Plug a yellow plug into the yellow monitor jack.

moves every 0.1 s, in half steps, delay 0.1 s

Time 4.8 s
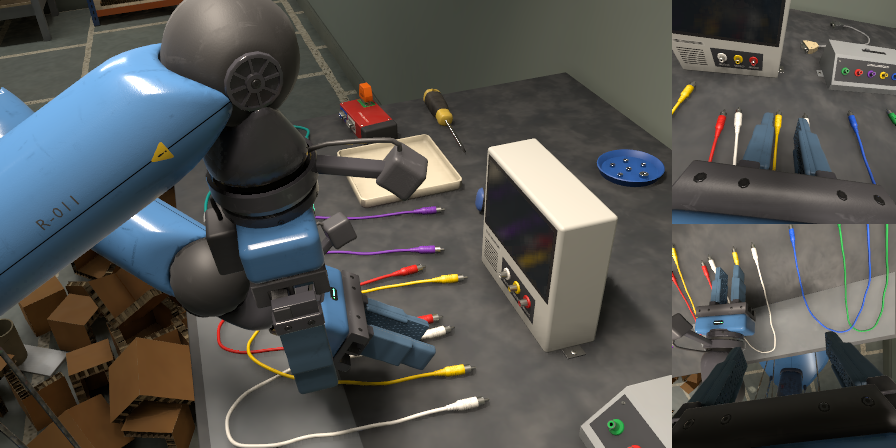C535 R486595345507599511518509402094e412561307 L511633376585553508510499401027e398563402

R498498501
hold
hold
hold
L516512503
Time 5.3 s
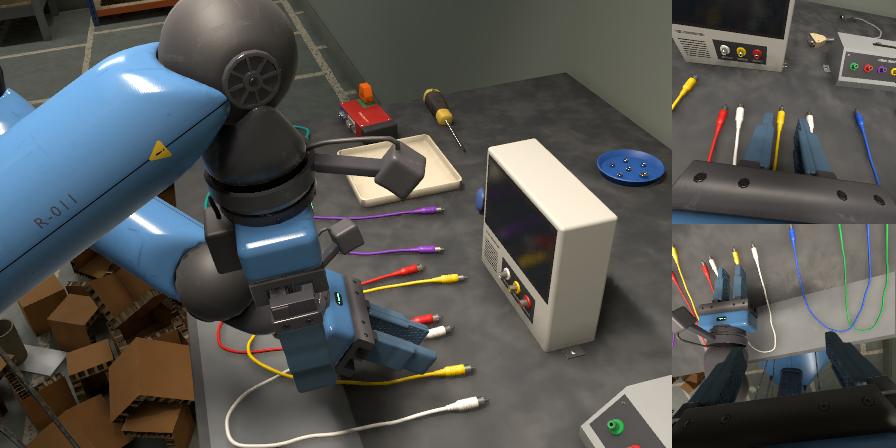C535 R486595345507599511518509402094e412561307 L511635377583555510513500401027e400563401

L532524506
L541528507
L538530506500498500500
L527524504
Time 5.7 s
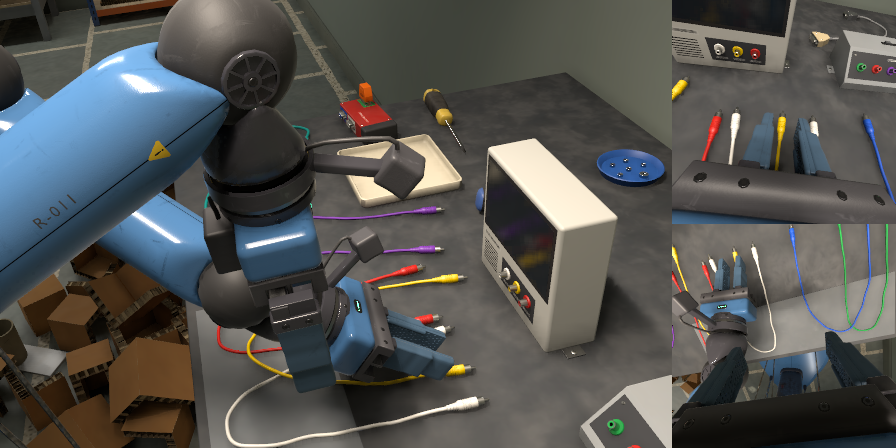C535 R486595345507599511518509402094e412561307 L517639378583555510512500401027e408562398

L513516502
L503508501
hold
hold
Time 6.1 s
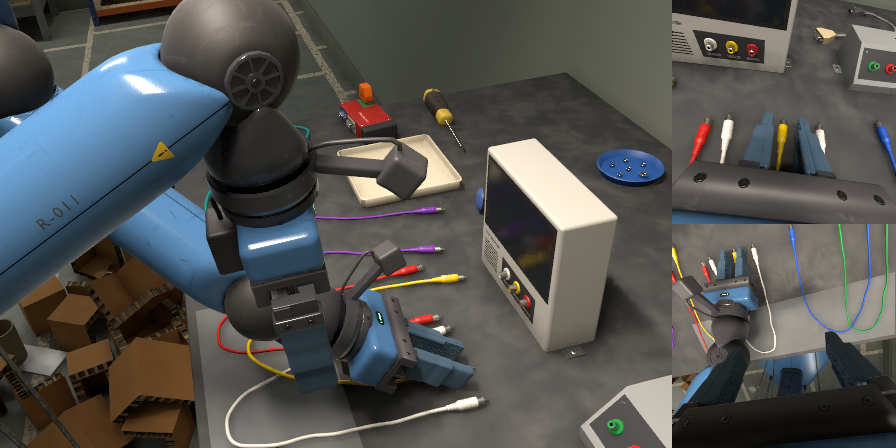C535 R486595345507599511518509402094e412561307 L521643379583555511513500401027e415560396

hold
L500500500501500502473
hold
hold
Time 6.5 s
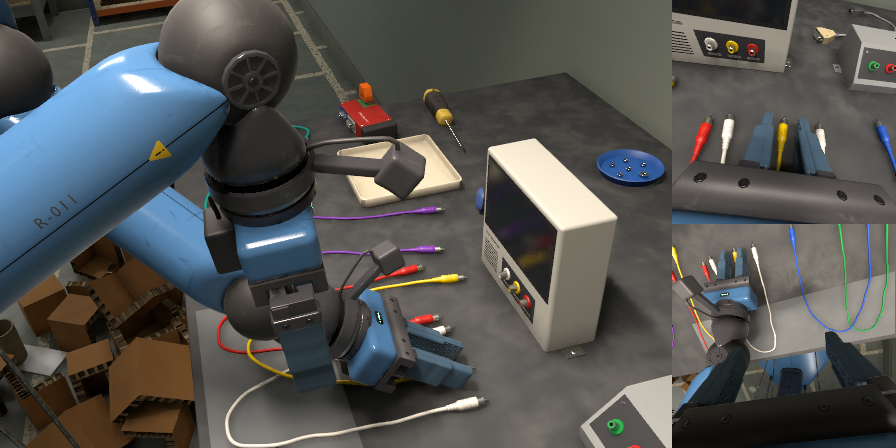C535 R486595345507599511518509402094e412561307 L521643379582556511513500401027e415560396

hold
hold
hold
L500498500
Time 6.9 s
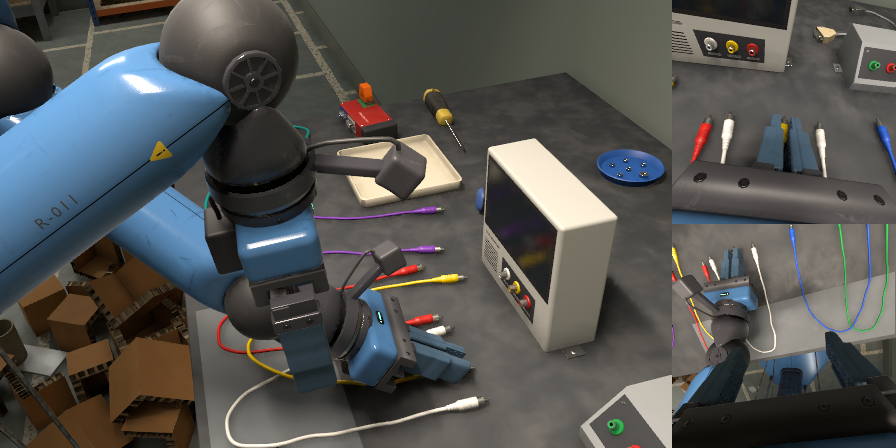C535 R486595345507599511518509402094e412561307 L521643379582556511513500401010e415560396

L501488502
L503478508500498500500
L507468527499494498500
L512464549499492498500
